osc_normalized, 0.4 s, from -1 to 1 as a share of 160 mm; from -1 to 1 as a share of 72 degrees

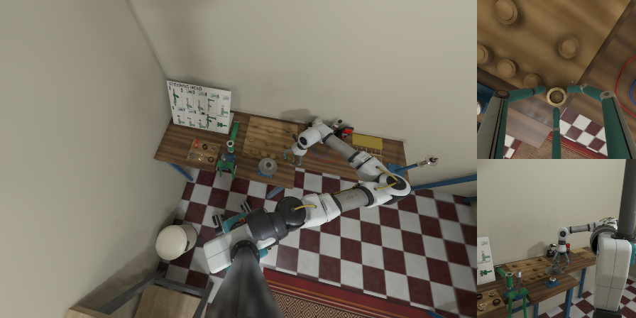R 311 -503 794, 0 0 -100, -60 -80 0, 52, tips 0 -33 199, 28 16 200, -28 16 199. Base. Camera 105 -34 1783, 33 -14 -93, -41 -91 -1

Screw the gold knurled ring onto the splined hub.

[0.000, 0.000, 0.000, 0.000, 0.000, 0.000, 0.58, 0.000, 0.049, 0.000, -0.054, -0.029, -0.001, 0.045, -0.023, -0.001, 0.000, 0.000, 0.000]
